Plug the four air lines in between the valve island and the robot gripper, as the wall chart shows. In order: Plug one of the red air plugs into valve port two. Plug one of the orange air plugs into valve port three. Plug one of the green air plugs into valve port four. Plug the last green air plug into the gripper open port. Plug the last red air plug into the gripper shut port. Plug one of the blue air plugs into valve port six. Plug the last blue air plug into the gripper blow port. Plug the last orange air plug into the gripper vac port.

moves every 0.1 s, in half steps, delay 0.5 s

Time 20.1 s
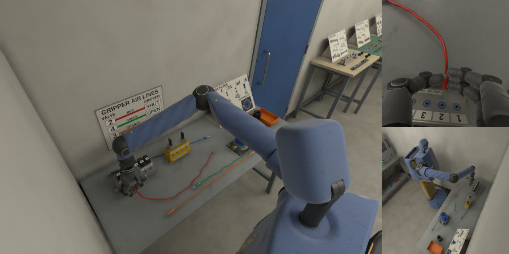C540 R420759425500600500427500432005t500486657i515512659m485514659e515636463

R486496514502502501500
R486498514
R486498514500502500500
R484498517
R482498519
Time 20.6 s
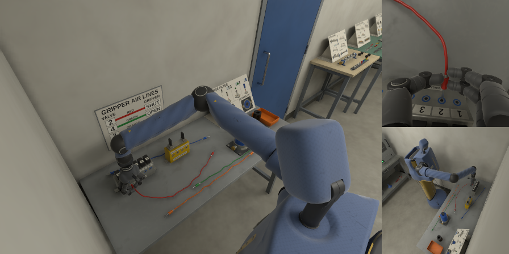C540 R416760429500600500428500430005t500486657i515512659m485514659e514637462

R481498520e486498488
R481500520e486498488
R486498514e493506495
Re493506495
R490500509500500500500
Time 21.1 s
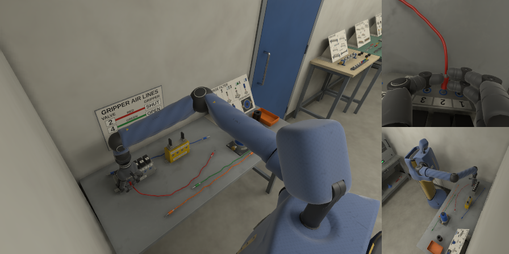C540 R414760433500600500427500431005t500486657i515512660m485514659e512638461

hold
R493500508
R497500503
R503500497
R501500496500500500500
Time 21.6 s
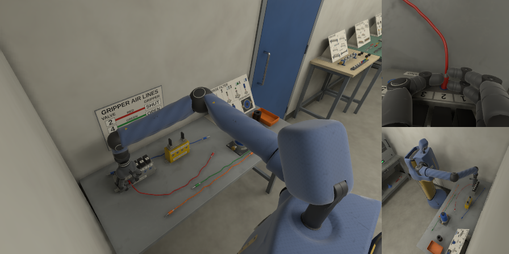C540 R412759435500600500428500431005t500486657i515512660m485514659e511637460

R501500498t500514492i500487493m500486493
Rt500509495i500492495m500491495
Rt500499500i500501499m500500499
Rt500492502i500508500m500507500
Rt500491503i500509501m500508501
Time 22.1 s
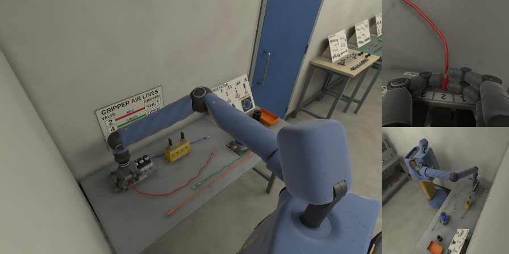C540 R412760435499600500428500431005t500486657i515512659m485514659e512636461

Rt500492502m500507501
Rt500497500m500505501
Ri500501500
Rt500501500
Rm500499500
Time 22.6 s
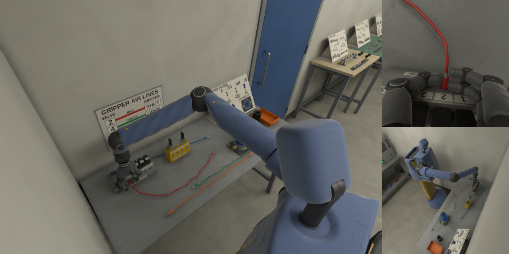C540 R412760435499600500428500431013t500481658i515517659m485517659e512637461

Rm500498500
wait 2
R501478498
R502460494500498500500
R512450481500486500500
R527452466500472500500
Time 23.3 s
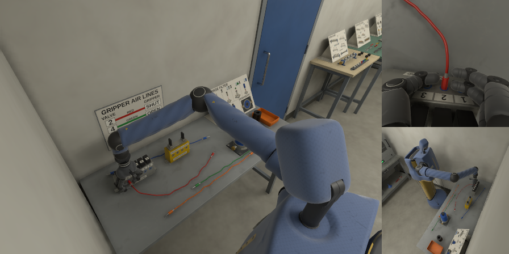C540 R412760435499600500428500431022t500477659i515522660m485522660e512636461

R545462453500458500500
R560478447501448498500e523468512
R573494443501444498500e523474512
R580504442499442497500e526482515
R584510441499442497500e529488518
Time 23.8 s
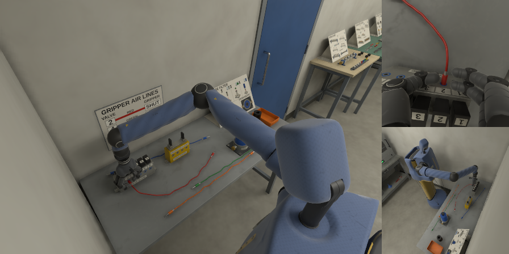C540 R415751431499600500436499424022t500477659i515522660m485522660e515630462

R582508442498442499500e526488515
R582510442499442497500e523490513
R582508442499442497500e518490509
R580508442499442497500e516490509
R579510443499442497500e512494507
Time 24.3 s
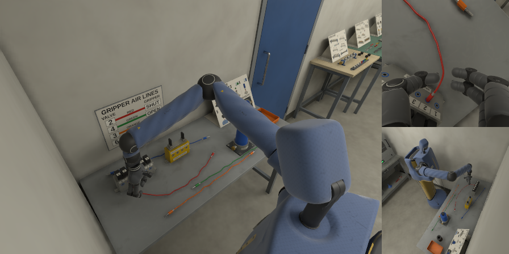C540 R434749417499600501482500402022t500477659i515522660m485522660e523622466

R573518447499442497500e507500505
R564524455498444499500e503506503
R541534469498454499500
R519536484499466497500
R507524494501482498500
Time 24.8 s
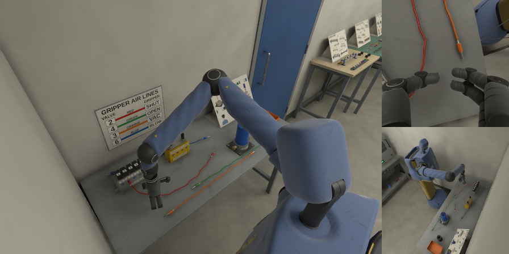C540 R456753402499600500537501407022t500477659i515522660m485522660e527618468

R499506497500494500500
hold
R501496496
R503498499
R510510506t500502499i500498499m500498499
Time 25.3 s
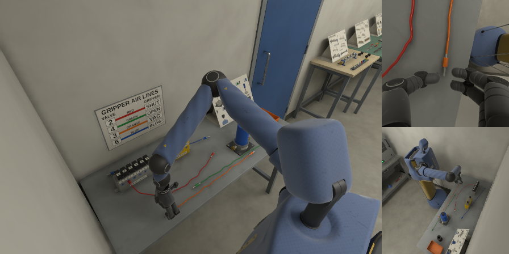C540 R466761396500600500568500427022t500477659i515522660m485522660e526621468

R520524515t500502500i500498500m500498500
R525532519t500503499i500497499m500497499
R525534519t500506497i500495498m500495498
R517530511t500500501i500500501m500500501
R509526504t500498501i500501501m500501501e504518506
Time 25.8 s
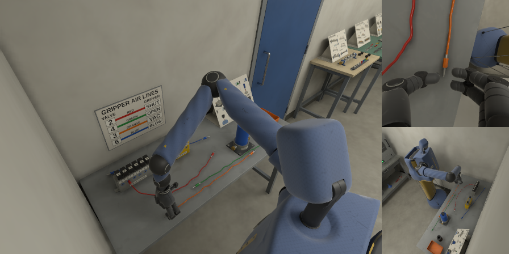C540 R466761396500600500569500427022t500477659i515522660m485522660e526622468

R503524499i500502501m500502501
R501522498
R501512498
R501504498
Rt500505501i500496501m500496501
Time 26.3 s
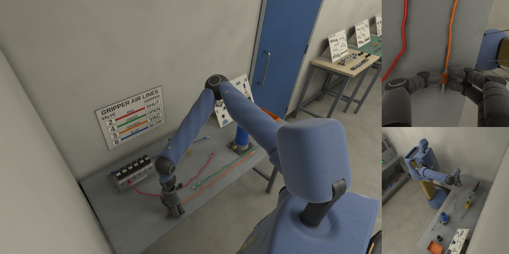C540 R472771401500600500569500427016t500480658i515519660m485519660e530628472

hold
Ri500496501m500496501
Rt500503501i500496501m500499501
Rt500498501i500496501m500501501
Ri500495500m500501500
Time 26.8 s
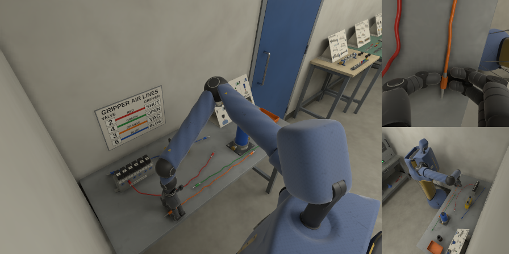C540 R472773401500600500569500427016t500480658i515518659m485518659e529630472

Rt500502499i500498499m500498499
Rt500509496i500494497m500493497
Rt500515492i500490494m500488494
Rt500515491i500488494m500487494
Rm500487494
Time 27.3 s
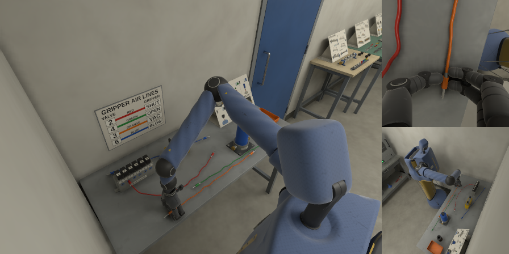C540 R472773401500600500569500427009t500483658i515513660m485516660e529630472

Rt500514492
Ri500488494
Rm500487494
hold
hold
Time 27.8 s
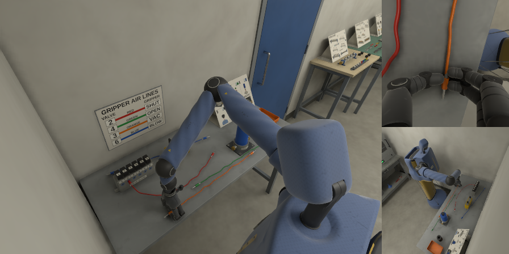C540 R472773401500600500569500427005t500486657i515513658m485515659e529630472

hold
hold
hold
hold
hold
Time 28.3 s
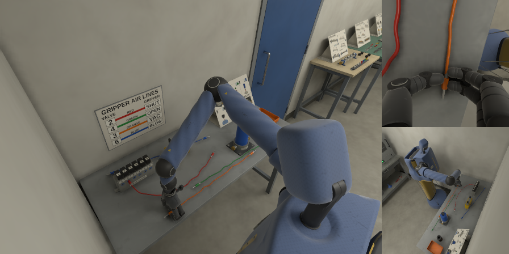C540 R472773401500600500569500427005t500486657i515513658m485515659e529630472

hold
R498484499
R498462499500502500500
R499436497498512499500
R493422495495524496500e523454503
R462424487490536492500
R425436478487544490500
R400456470486544492500
R388470468487542495500e454518475
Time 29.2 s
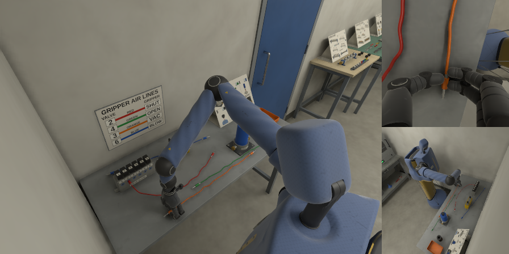C540 R471768401500600499567499426005t500486657i515513659m485515659e532626473

R387476465488542497500e452522474
R389476466487542499500e459528479
R391478471485544500500e466536484
R396482480485548500500
R417488503484550502500
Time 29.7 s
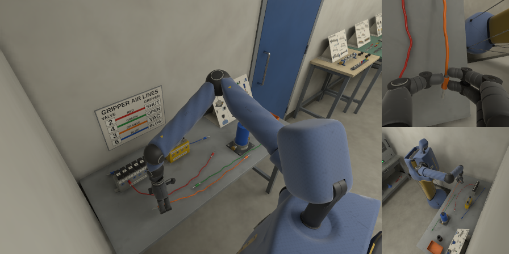C540 R455752396504599488537487408005t500486657i515513659m485515659e526623468

R445496530483552506500
R485506563484554509500
R519514587485552509500e606560575
R539520600485548509500e628554579
R548524601487544510500e631552570
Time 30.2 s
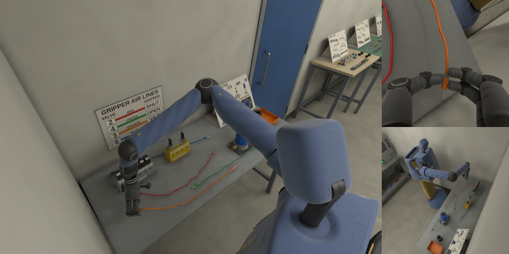C540 R425747389498597474495474404005t500486657i515513659m485515659e518632464

R543526591490538509500
R529526578493534508500
R505532562493530508500
R484532545495524507500
R478526534497516503500
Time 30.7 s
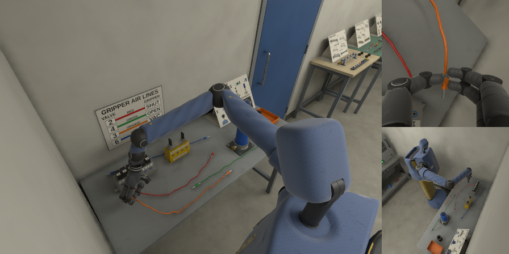C540 R425750410478591466455460420005t500486657i515513659m485515659e545646483

R479514524498510504500
R488504513
hold
hold
hold
